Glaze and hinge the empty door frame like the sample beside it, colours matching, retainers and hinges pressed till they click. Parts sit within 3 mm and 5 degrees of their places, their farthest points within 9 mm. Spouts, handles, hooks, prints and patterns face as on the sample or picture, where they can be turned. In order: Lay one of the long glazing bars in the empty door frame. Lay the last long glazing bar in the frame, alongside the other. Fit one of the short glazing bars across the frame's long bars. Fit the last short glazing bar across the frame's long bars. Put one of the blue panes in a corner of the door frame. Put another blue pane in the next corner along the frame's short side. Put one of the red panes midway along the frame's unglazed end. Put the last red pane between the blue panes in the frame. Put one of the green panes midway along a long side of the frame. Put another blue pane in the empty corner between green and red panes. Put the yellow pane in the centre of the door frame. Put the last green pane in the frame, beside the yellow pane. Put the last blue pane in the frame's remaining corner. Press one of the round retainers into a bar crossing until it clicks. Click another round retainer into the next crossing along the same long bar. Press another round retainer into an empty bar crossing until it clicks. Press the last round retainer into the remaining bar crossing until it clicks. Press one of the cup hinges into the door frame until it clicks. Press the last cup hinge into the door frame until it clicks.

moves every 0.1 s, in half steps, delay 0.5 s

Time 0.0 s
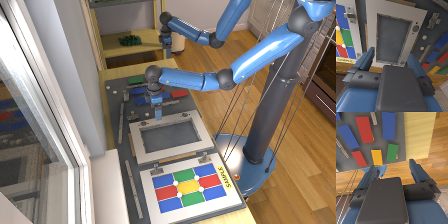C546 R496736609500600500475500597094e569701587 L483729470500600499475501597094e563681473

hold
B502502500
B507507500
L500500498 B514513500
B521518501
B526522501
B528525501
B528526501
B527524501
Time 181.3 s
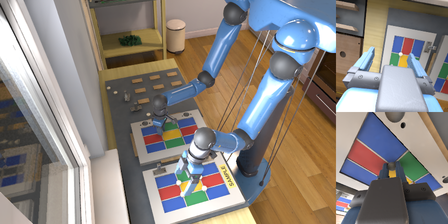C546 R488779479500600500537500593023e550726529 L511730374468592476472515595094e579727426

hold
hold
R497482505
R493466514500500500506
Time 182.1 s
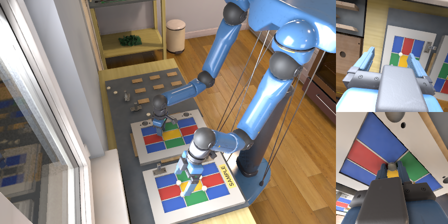C546 R488779479500600500537500593033e550726529 L511730374468592476472515595094e579727426

R448494598500516500500
R450496596502516500500
R460504575502512500500
R474514552
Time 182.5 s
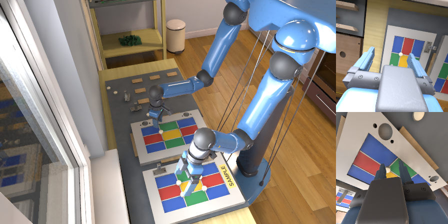C546 R482770490500600500541500591039e549727531 L511730374468592476472515595094e579727426

R487516527500502502500
R496514509
hold
R500502500
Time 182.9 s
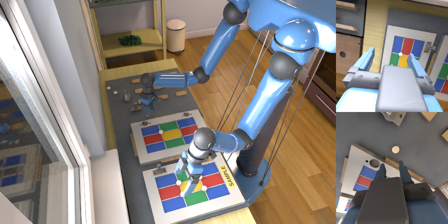C546 R470769511500600500552500586039e544726538 L511730374468592476472515595094e579727426

hold
hold
R500512500
R500526500
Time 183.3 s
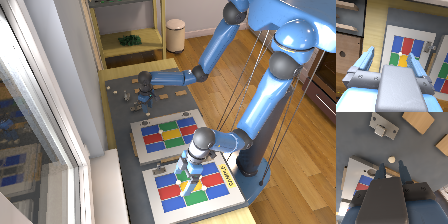C546 R468772516500600500553500585039e543726540 L511730374468592476472515595094e579727426

R502540500
R502544500
R500534500
R500520500
R500510500
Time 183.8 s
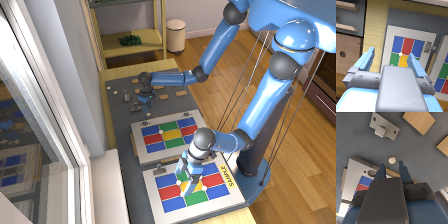C546 R468774516500600500553500585039e543726540 L511730374468592476472515595094e579727426

hold
hold
R500498500500500500462
hold
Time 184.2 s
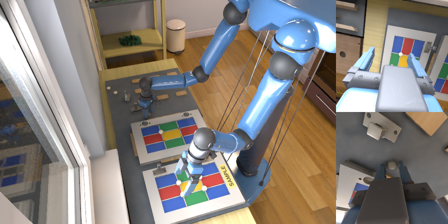C546 R468781516500600500553500585039e544727541 L511730374468592476472515595094e579727426

hold
hold
hold
hold
hold
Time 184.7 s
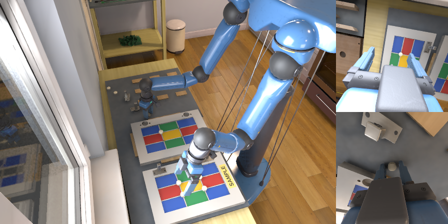C546 R468783516500600500553500585039e544727541 L511730374468592476472515595094e579727426

hold
R502480500
R507460495
R531452480500496498500
R558454462500490498500
R581474447500482500500
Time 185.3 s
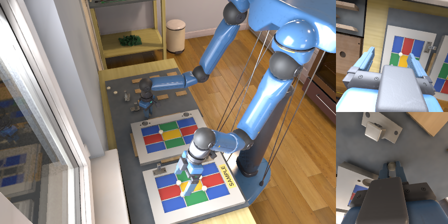C546 R468783516500600500553500585023e544727541 L511730374468592476472515595094e579727426

R598496438500478500500
R603508432500478500500
R601508433500478498500
R599508433500480498500
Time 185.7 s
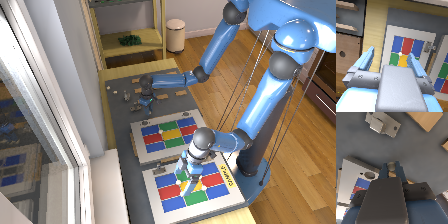C546 R470776514500600500552500585023e546727540 L511730374468592476472515595094e579727426

R594508438500484498500
R572508453500490498500
R547504468500494500500
R524502485
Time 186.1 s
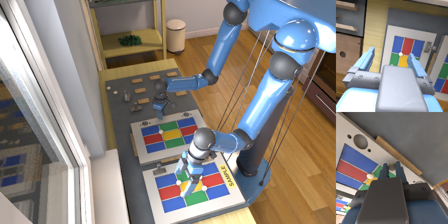C546 R490774501499600500539500592023e559731540 L511730374468592476472515595094e579727426

hold
R500500500
hold
R500502500
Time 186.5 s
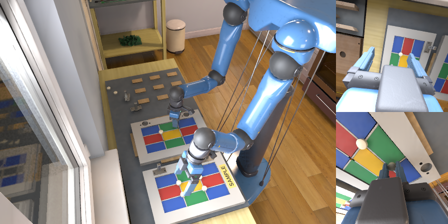C546 R508775489500600500528500596023e567733541 L511730374468592476472515595094e579727426

R500508500
R500512500
R500514500
R500514500
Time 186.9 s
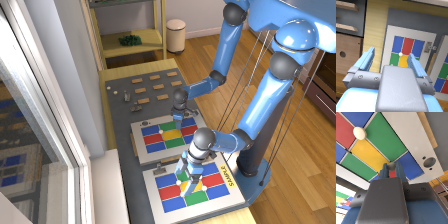C546 R513775486500600500526500596023e569733541 L511730374468592476472515595094e579727426

R500516500
R500518500
R500522500
R500526500500500498500
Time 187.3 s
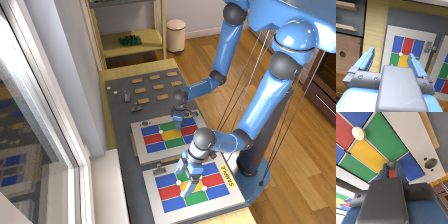C546 R513777486500600500526500596023e569733541 L511730374468592476472515595094e579727426

R500528500
R500526500
R500516500
R500508500
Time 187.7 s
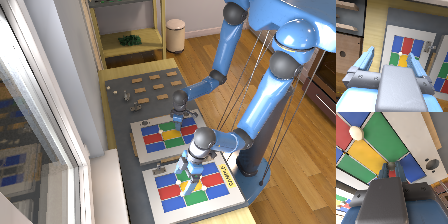C546 R513779486499600500526500596023e569733541 L511730374468592476472515595094e579727426

R500506500
hold
hold
hold
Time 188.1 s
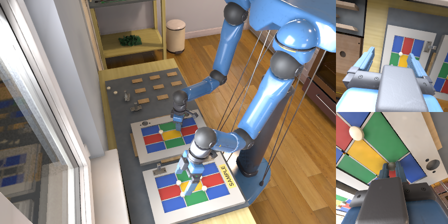C546 R513779486500600500527500596023e569733541 L512730375468592476472515595094e579727426

R500504500500500500510
R500502500
hold
R500500500
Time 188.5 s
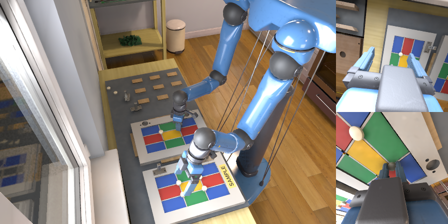C546 R513779486500600500526500596023e569734541 L511730374468592476472515595094e579727426

hold
hold
hold
hold
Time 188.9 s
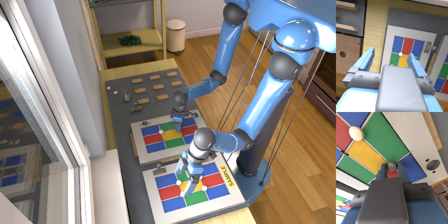C546 R513779486500600500527500596033e569733541 L511730374468592476472515595094e579727426

R498480500
R491460506498500502506
R468448525499502506500
R444446546500502508500
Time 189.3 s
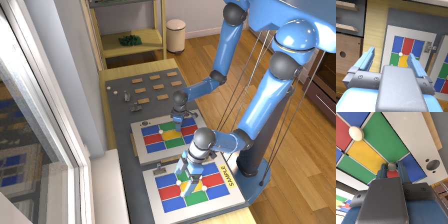C546 R513779486500600500527500596033e569733541 L511730374468592476472515595094e579727426

R421462563502502508500
R409484573505504507500
R405494576508506509500
R403494577508506511500
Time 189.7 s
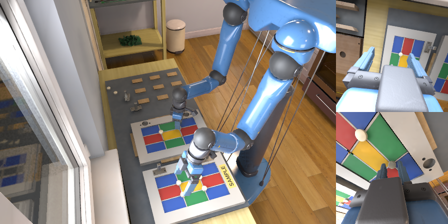C546 R511774487499600499527501596033e569733541 L511730374468592476472515595094e579727426

R404494579508504511500
R406494578507504513500
R404494579505506515500
R404494579507506515500
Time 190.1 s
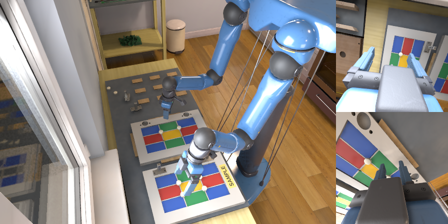C546 R493767502493600501529501596039e563732541 L511730374468592476472515595094e579727426

R403494577507506515500
R403494577505506515500
R403492577505504515500
R403492577505504515500
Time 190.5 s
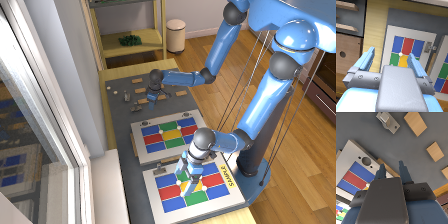C546 R472765519485599507533499594039e554730542 L511730374468592476472515595094e579727426

R403494577505504513500
R403494577505504513500
R403496575505504513500
R408502571504504511500
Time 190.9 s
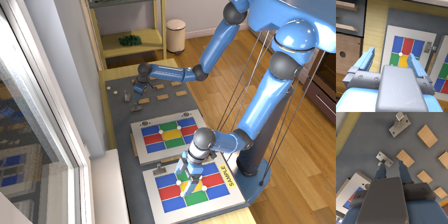C546 R451764536475596511537499593039e543727544 L511730374468592476472515595094e579727426

R431520555502502508500
R456536533501502506500
R480532514
R495518503
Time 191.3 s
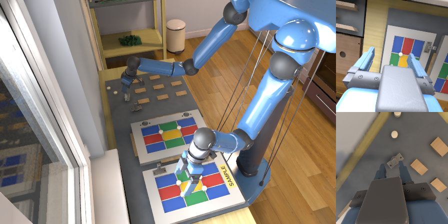C546 R430763553466593516540499592039e530720548 L511730374468592476472515595094e579727426

R500508498
hold
hold
hold
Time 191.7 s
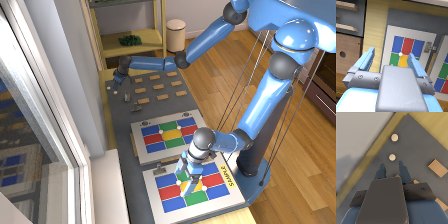C546 R417767563463591518542500591039e519711553 L511730374468592476472515595094e579727426

R500502500 L500500500
R500506500 L500506500
R500512500e500514500 L500512500e500514500
R500514500e502520500 L500514500e498516498
L500506500
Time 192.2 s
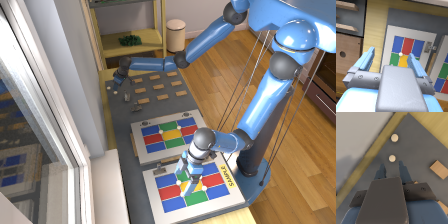C546 R416769564462591518542500591039e518711553 L511730374468592476472515595094e579727426

hold
hold
hold
hold
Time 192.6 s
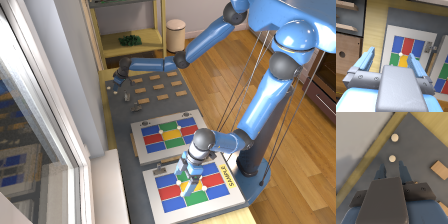C546 R416771564462591518542500591039e518712553 L511732374468592476472515595094e579728426

R495510503
R485524507
R482536510
R482542510
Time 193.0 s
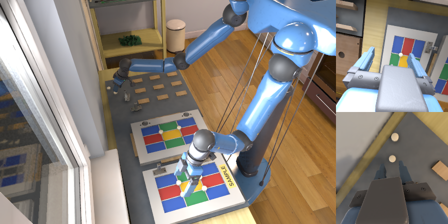C546 R416772564462591518542500591039e518713553 L511733374468592476472515595094e579729426

R489534506
R496520503
R500510500
hold
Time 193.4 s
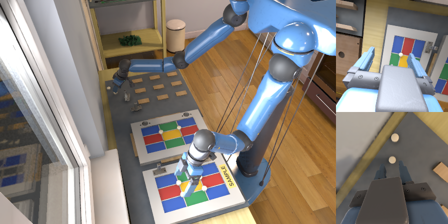C546 R414774565462591518542500591039e516711553 L511733374468592476472515595094e579729426

hold
R500498500498500502462
hold
R500500500500500500500
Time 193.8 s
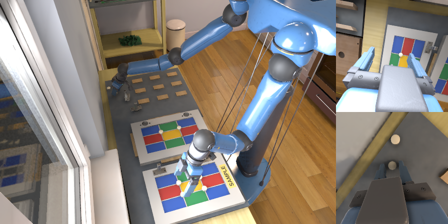C546 R412781566462591518542500591039e511705554 L511733374468592476472515595094e579729426

hold
hold
hold
hold
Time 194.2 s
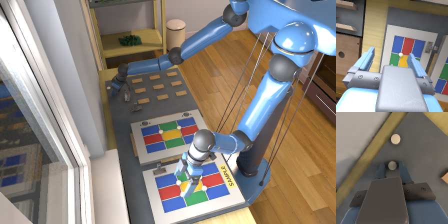C546 R412782566461591517542500591039e511705554 L511733374468592476472515595094e579729426

hold
R502480502
R502456500500498500500
R505428495500496498500
R513410483500494498500
R534428456500490498500
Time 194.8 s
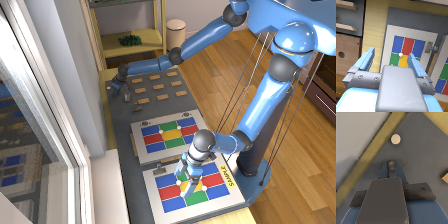C546 R411782566461591517542500591022e511705554 L511733374468592476472515595094e579729426

R557458429500486498500
R570482412500484498500
R575494405500482498500
R577500405500480498500
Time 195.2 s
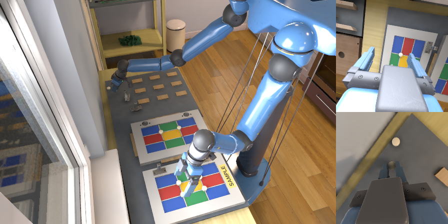C546 R412773566461591517541500591022e514709554 L511733374468592476472515595094e579729426

R578502403500480498500
R576502403499478496500
R576502403500476498500
R576502403500476498500
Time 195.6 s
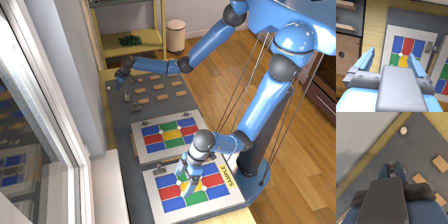C546 R421762555461591513533500594022e525719549 L511733374468592476472515595094e579729426

R578502403500476498500
R576500403498476500500
R576500403498478500500
R577500405500478500500
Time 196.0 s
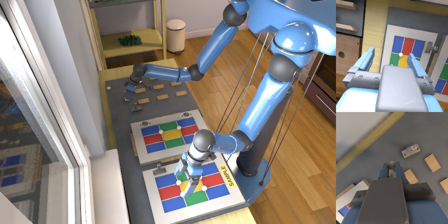C546 R440762531460592507517500599022e539727543 L511733374468592476472515595094e579729426

R577500405500478500500
R576502403498478500500
R576500403498480502500
R577500405498482502500
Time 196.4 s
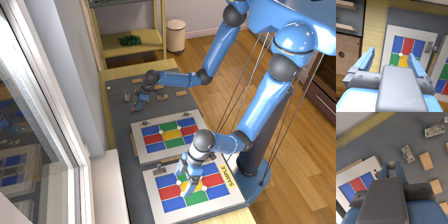C546 R456762510460592499498500600022e550731540 L511733374468592476472515595094e579729426

R573506408498482500500
R562528422498484500500
R545552442500488502500
R524558469
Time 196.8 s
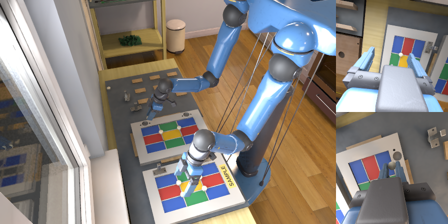C546 R473762488460591492482500598022e559733537 L511733374468592476472515595094e579729426

R508546490498496500500
R500524500
R500508502
hold
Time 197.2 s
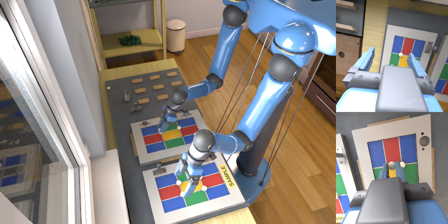C546 R489764469460591487469500595022e564734534 L511733374468592476472515595094e579729426

hold
hold
hold
R498506500
